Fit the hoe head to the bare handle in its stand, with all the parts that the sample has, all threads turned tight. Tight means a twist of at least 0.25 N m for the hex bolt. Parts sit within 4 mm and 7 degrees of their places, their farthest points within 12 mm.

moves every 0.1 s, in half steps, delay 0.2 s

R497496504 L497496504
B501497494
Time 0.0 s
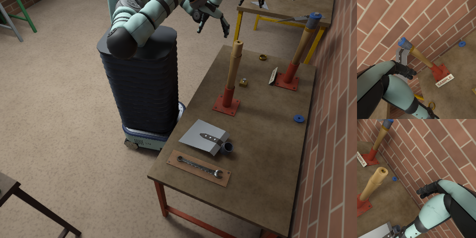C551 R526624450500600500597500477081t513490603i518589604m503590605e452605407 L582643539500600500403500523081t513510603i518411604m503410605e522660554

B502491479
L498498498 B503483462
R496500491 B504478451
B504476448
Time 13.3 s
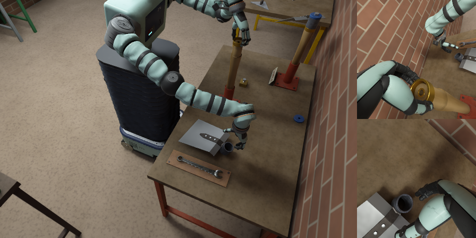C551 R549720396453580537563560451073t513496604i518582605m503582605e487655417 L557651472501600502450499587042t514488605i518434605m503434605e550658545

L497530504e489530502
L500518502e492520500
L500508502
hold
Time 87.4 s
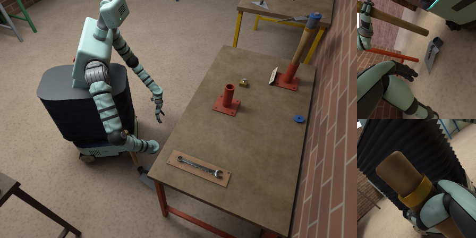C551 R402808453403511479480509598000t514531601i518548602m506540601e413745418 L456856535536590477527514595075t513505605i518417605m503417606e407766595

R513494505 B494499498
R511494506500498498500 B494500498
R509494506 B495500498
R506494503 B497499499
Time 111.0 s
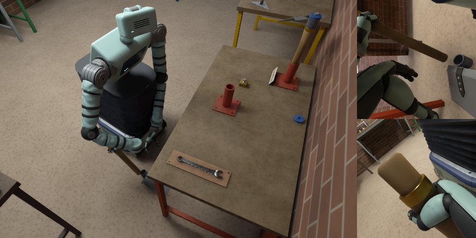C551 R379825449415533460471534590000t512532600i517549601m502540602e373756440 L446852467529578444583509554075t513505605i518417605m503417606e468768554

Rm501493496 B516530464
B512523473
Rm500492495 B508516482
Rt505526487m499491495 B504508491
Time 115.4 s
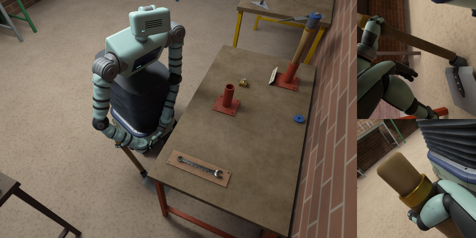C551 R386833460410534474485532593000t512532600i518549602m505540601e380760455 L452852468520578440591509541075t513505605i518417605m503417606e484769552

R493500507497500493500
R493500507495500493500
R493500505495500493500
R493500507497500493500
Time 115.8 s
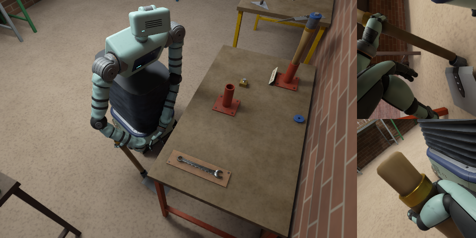C551 R384834461411536473486535593000t513532600i518549601m505540601e378760456 L452852468520578440591509541075t513505605i518417605m503417606e484769552

R493500507497500493500
R495500505497500493500
R497498504497500493500
R499498504
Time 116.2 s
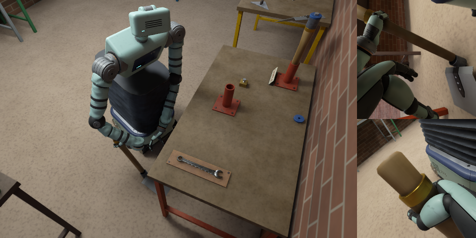C551 R382835462412538472487538592000t513532600i518549601m505540601e375760457 L452852468520578440591509541075t513505605i518417605m503417606e484769552

R502498500
R502500500
R502500500
R500500502
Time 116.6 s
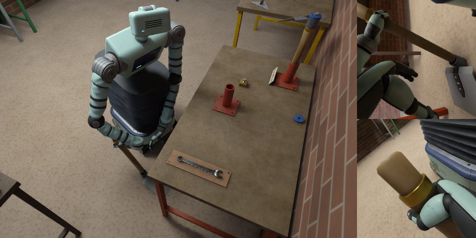C551 R382836462413539472488538592000t513532600i518549601m505540601e375760457 L452852468520578440591509541075t513505605i518417605m503417606e484769552

hold
R497500504
R495500503
hold
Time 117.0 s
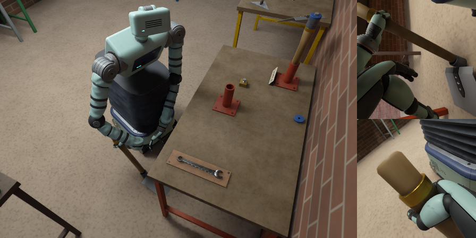C551 R382837462413540472488538592000t514532600i518549601m505540601e375760458 L452852468520578440591509541075t513505605i518417605m503417606e484768552

R504496499500500500500
R509494498502500502500
R509494496501500504500
R509494496501500504500i499492498m499493497
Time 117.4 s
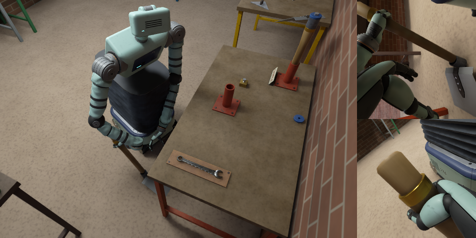C551 R382837462413540472488538592000t514532600i518549601m505539601e376760458 L452852468520578440591509541075t513505605i518417605m503417606e484768552

R500496502499500496500
R497498504498500498500
Rm499492495
hold
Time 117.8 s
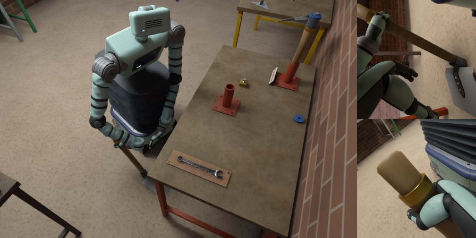C551 R382837462413540472487538592000t514532600i518549602m506540601e376760458 L452852468520578440591509541075t513505605i518417605m503417606e484769552

hold
Ri499491497m500497500
Rm500499501
hold
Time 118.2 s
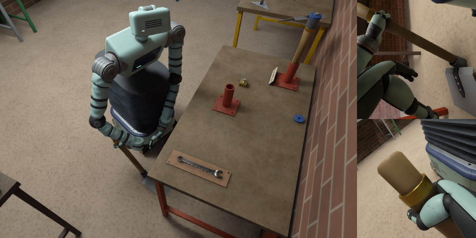C551 R382837462413539472487537592000t514532600i518549602m503539600e376760458 L452852468520578440591509541075t513505605i518417605m503417606e484769552

Ri500491497m501495498
hold
R502496500500502500500m501493496
R502492502m500492496
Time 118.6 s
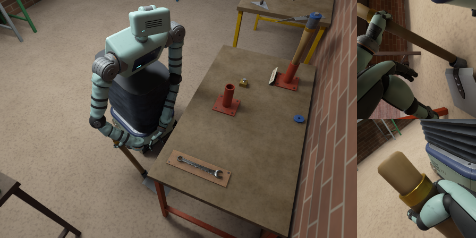C551 R382837462412539472487537592000t514532600i518549601m504541602e377761458 L452852468520578440591509541075t513505605i518417605m503417606e484769552

R502490502i499492498m499491495
R500490502m499490494
R500490502m499491495
R502490500i500491497m500494497
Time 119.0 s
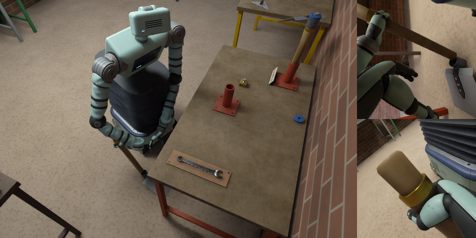C551 R382836462412538473487537592000t513532600i518549601m505540601e377760457 L452852468520578440591509541075t513505605i518417605m503417606e484769552

R504490499499502496500i500490497m500497500
R507492497
R506494499499500496500i499492498m500494498
R506494499
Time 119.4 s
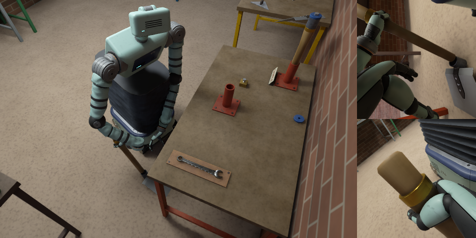C551 R383835462412539473488537592000t513532600i518549601m504540602e376760457 L452852468520578440591509541075t513505605i518417605m503417606e484769552

R506494499499500496500
R507496497
R507498497498500498500t504526487i499490497m500493496
hold
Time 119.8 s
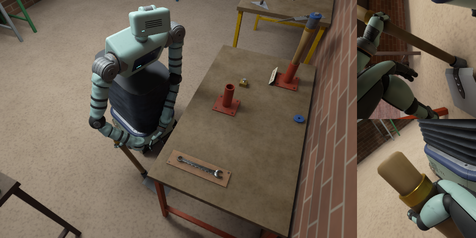C551 R384835461412539473488538592000t513532600i518550602m504541602e376760457 L452852468520578440591509541075t513505605i518417605m503417606e484769552

R502498500m501494498
Rm502498500
Rm501497499
R502496502m501493496
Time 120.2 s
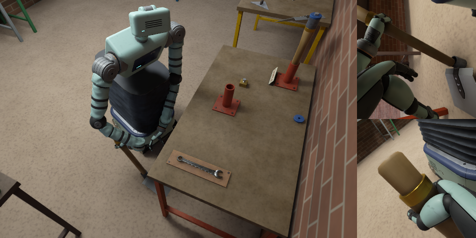C551 R385836461412539473488538592000t513532600i517550602m503541602e378760457 L452852468520578440591509541075t513505605i518417605m503417606e484769552

Rm501491495
hold
R500494500
Ri500490496m501497499
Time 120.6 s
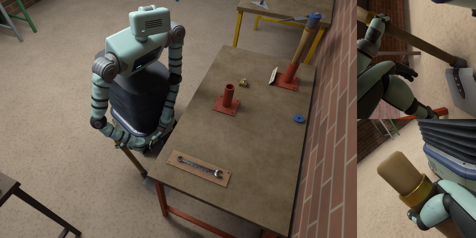C551 R385836461412539473488538592000t513532600i518550602m503540602e378760457 L452852468520578440591509541075t513505605i518417605m503417606e484769552

hold
R500494500
Ri500492498m501495498
hold
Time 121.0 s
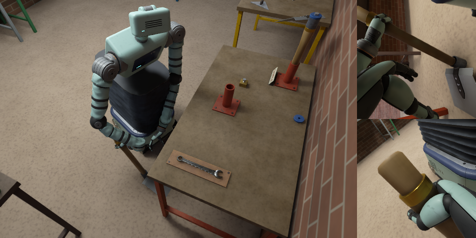C551 R385836461412539473488538592000t513532600i518548601m503541602e378760457 L452852468520578440591509541075t513505605i518417605m503417606e484769552

Rm501494497
hold
R502494500
R504494501
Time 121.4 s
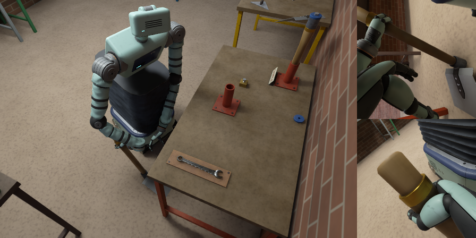C551 R385836461412539473488538592000t513532600i519549601m502541602e378760457 L452852468520578440591509541075t513505605i518417605m503417606e484769552

R506494499500498498500
R509494498502498500500
R509494496
R511496496500500500500
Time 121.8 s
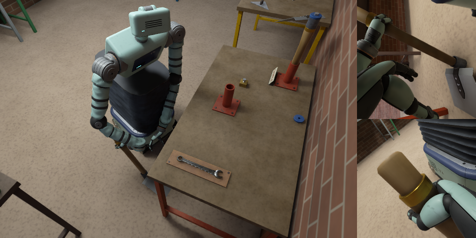C551 R385836460412539472487537592000t513532600i519549601m502541602e379761456 L452852468520578440591509541075t513505605i518417605m503417606e484769552

R513498496502500502500
R513498494
R498494502498500498500
hold
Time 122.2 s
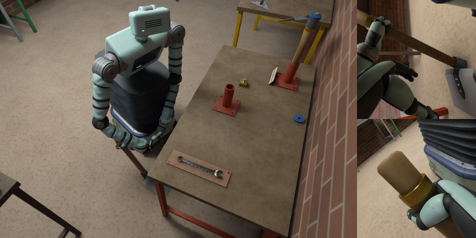C551 R387836459412537472486536592000t514532600i519549601m502540601e381761456 L452852468520578440591509541075t513505605i518417605m503417606e484768552

hold
hold
hold
hold
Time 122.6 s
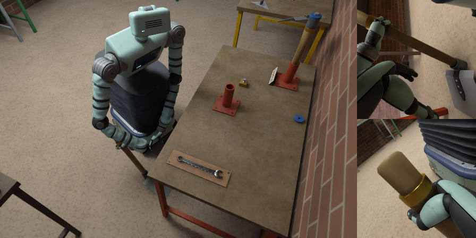C551 R387836459412537472486536592000t513532600i519549601m502540602e381761456 L452852468520578440591509541075t513505605i518417605m503417606e484769552

R502494502500502498500t502526488
R506490503502502500500
R507488503
R508488500
R509490496500502498500
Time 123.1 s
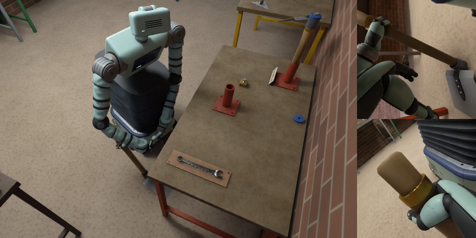C551 R387835460411537473487535593000t513532601i519549601m502540602e381761456 L452852468520578440591509541075t513505605i518417605m503417606e484769552

R511492496
R511492496500500498500
R509492496500500500500
R509494496502500500500
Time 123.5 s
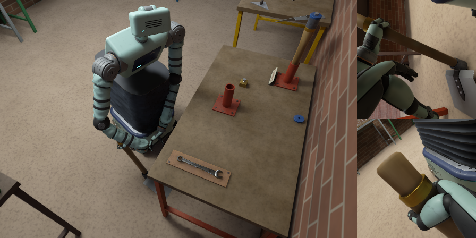C551 R390834459411536474487535593000t512532600i519549601m502541602e383761454 L452852468520578440591509541075t513505605i518417605m503417606e484769552

R511496496502500500500
R511496496500500500500
R500494502500500498500t504527487m502493497
hold
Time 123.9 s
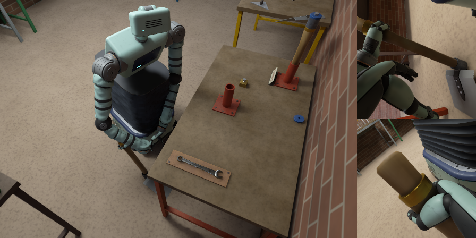C551 R391834458410535475487533593000t513532601i519549601m502541602e386761454 L452852468520578440591509541075t513505605i518417605m503417606e484768552

R498494502498500500500
hold
hold
hold
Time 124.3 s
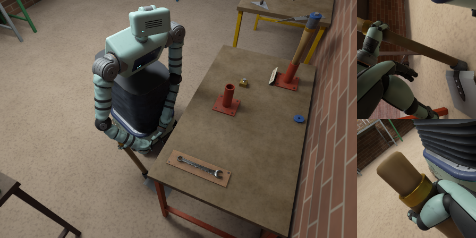C551 R391834458410535474486533593000t513532600i519549601m503541602e385761454 L452852468520578440591509541075t513505605i518417605m503417606e484769552

R502492500500500500500
R502492498
R503494496
R503494496
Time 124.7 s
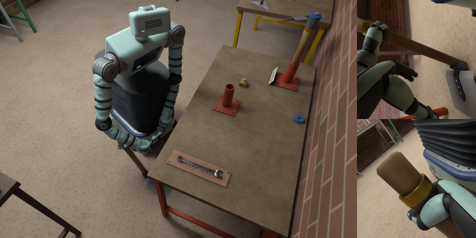C551 R391833458409534474486533593000t513532600i519549601m503541602e386761454 L452852468520578440591509541075t513505605i518417605m503417606e484769552

hold
R502494498
R501494496
R501494496
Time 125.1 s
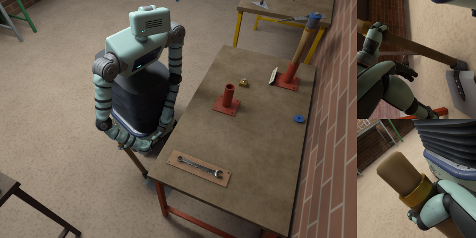C551 R391833457409534475486533593000t512532600i519549601m503541602e386761453 L452852468520578440591509541075t513505605i518417605m503417606e484769552

R502496498
hold
R502496500i498491497m501492496
hold
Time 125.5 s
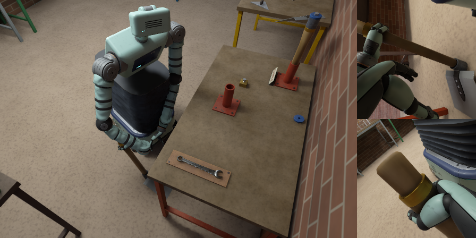C551 R391834456409534475486533593000t513532600i519549601m503541602e387761453 L452852468520578440591509541075t513505605i518417605m503417606e484769552

R502496500
hold
R502496502
hold
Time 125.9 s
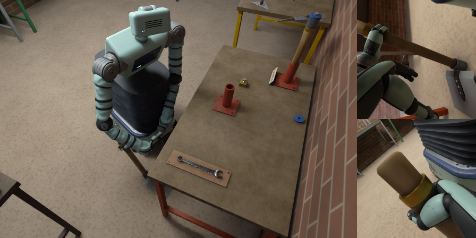C551 R392834456409534474486533593000t513532600i517549601m505540601e387761453 L452852468520578440591509541075t513505605i518417605m503417606e484769552

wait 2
R502496500
R502498500
R502500500
R502500500
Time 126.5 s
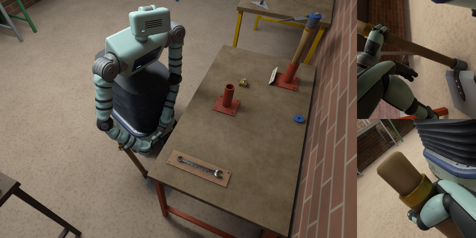C551 R392834456409534475486533593000t513532601i517549601m505540601e387761453 L452852468520578440591509541075t513505605i518417605m503417606e484769552

R502502500
R502504498
R504504499
R506504499
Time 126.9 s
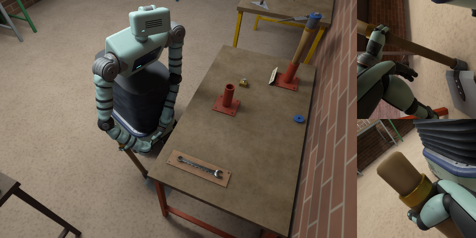C551 R392836455410534474486533593000t513532601i517549601m505540601e389762454 L452852468520578440591509541075t513505605i518417605m503417606e484768552

R506506499
R504508499t505527486
R504506499
R504506499
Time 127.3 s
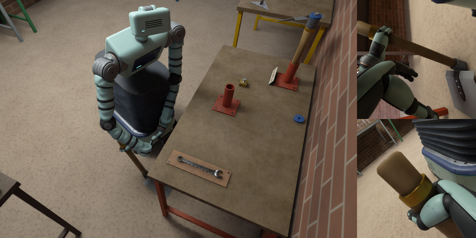C551 R393838455410534475486533593000t513532600i517549601m505540601e392763455 L452852468520578440591509541075t513505605i518417605m503417606e484769552

R502506498
R504506501
R504506499
R504504499
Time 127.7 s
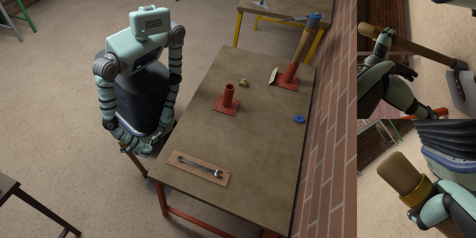C551 R394841455410534474486533593000t513532600i517549601m505540601e395764457 L452852468520578440591509541075t513505605i518417605m503417606e484769552

R504504499498500498500
R504504499
R504502501
R502502500
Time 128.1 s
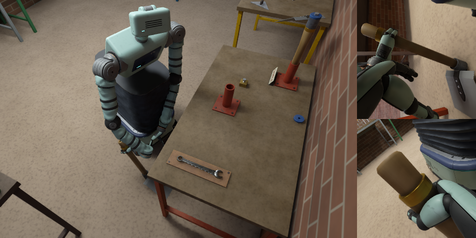C551 R394843454410535474486533593000t513532600i517549601m505540601e398764457 L452852468520578440591509541075t513505605i518417605m503417606e484769552

R502502500
R502500500
hold
hold
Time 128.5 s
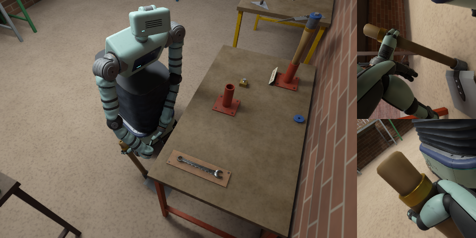C551 R395844454410535474486533593000t513532600i517549601m505540601e400764458 L452852468520578440591509541075t513505605i518417605m503417606e484769552

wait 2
R500498502
R497500504498500498500
R495500507497500495500
R492502509497502495500
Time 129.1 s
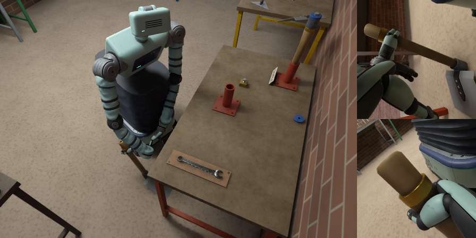C551 R394845454410535474486533593000t514532600i517549601m505540601e400764458 L452852468520578440591509541075t513505605i518417605m503417606e484769552

R488504510497502493500
R485506513495500493500
R481508513494500491500
R477510514494500489500
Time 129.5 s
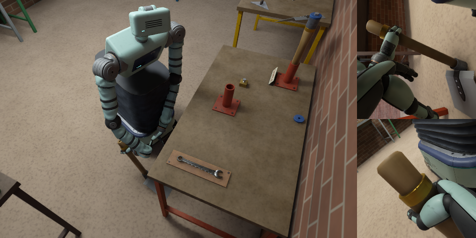C551 R392847457411538474488536593000t514532600i517549601m505540601e396765459 L452852468520578440591509541075t513505605i518417605m503417606e484768552

R475510513494500491500
R475510513494500491500
R479510512494500491500
R482508511494500491500
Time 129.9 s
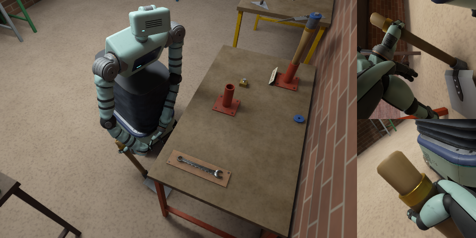C551 R387850459414543472491540591000t514532600i517549601m505540601e388764459 L452852468520578440591509541075t513505605i518417605m503417606e484768552

R484506509495500493500
R486504508497500495500
R491502506497500495500
R493500505
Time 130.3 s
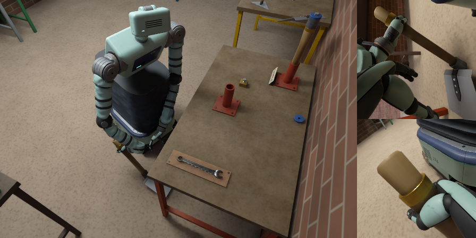C551 R384852461416546471493543590000t514532600i517549601m505540601e384764460 L452852468520578440591509541075t513505605i518417605m503417606e484769552

hold
R498498502
hold
hold
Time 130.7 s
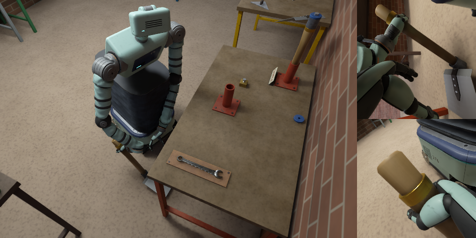C551 R383853462417547470493544589000t514532600i517549601m505540601e383764461 L452852468520578440591509541075t513505605i518417605m503417606e484768552

hold
R500496500
hold
R498496498498498498500
R497498495498496498500
R495498493498494500500
R496496489498490500500
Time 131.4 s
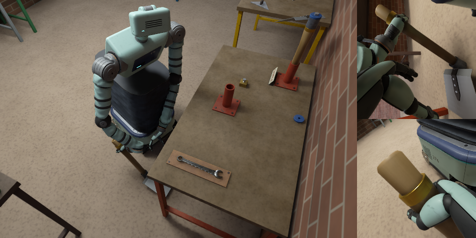C551 R383853461417548470493544589000t514532600i517549601m505540601e383763460 L452852468520578440591509541075t513505605i518417605m503417606e484769552

R493496484500486500500
R492496480500484500500
R492496476498482500500t502526487
R491498472498478500500
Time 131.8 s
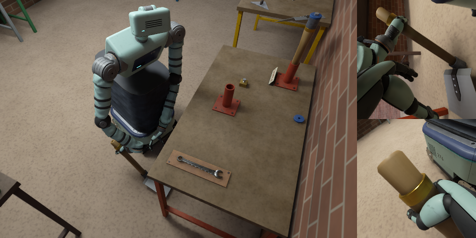C551 R382853458420547463485544589000t514532600i517549601m505540601e383763459 L452852468520578440591509541075t513505605i518417605m503417606e484769552

R492498470498476500500
R492496466498474500500
R495496464498472500500
R497496465500472500500
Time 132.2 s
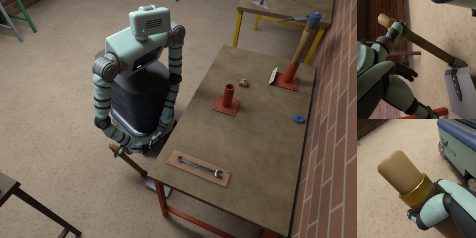C551 R380853451427547450471545585000t514532600i517549601m505540601e383762458 L452852468520578440591509541075t513505605i518417605m503417606e484769552

R498496467500474498500
R499496471498476498500
R501496474500478500500
R502496478500482500500
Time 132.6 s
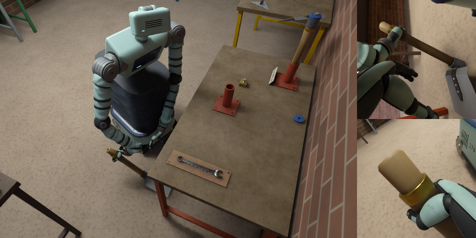C551 R380853442438547437455545578000t514532600i517549601m505540601e383761456 L452852468520578440591509541075t513505605i518417605m503417606e484768552

R503496482498484498500
R502496488500488498500
R502496492500492500500
R501496496500494500500
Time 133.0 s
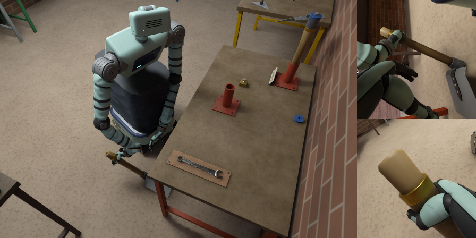C551 R381852437446547430446545571000t515532600i517549601m505539601e383761455 L452852468520578440591509541075t513505605i518417605m503417606e484769552

R502496498
R502496500500496498500
hold
Rt501527486m499494497
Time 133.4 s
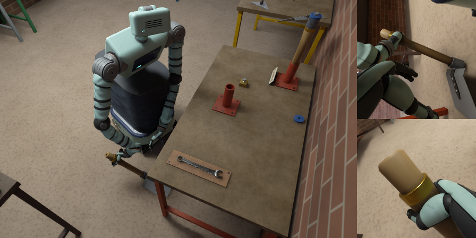C551 R381853436448547428444545570000t515532600i517549601m505539601e383761454 L452852468520578440591509541075t513505605i518417605m503417606e484769552

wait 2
R500496500
hold
R500496498500496500500
R501496494500494500500
R504496489502490498500
